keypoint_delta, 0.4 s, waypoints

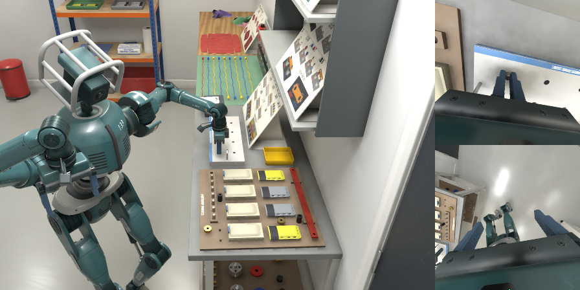R -366 692 760, 1 100 0, -80 1 -60, 110. L 17 1053 1508, 2 100 0, -2 0 100, 11. Base. Camera 1094, 1 56 83, 100 -1 0

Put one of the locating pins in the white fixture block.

R500500500 L500501500500500511500500489 B500500500
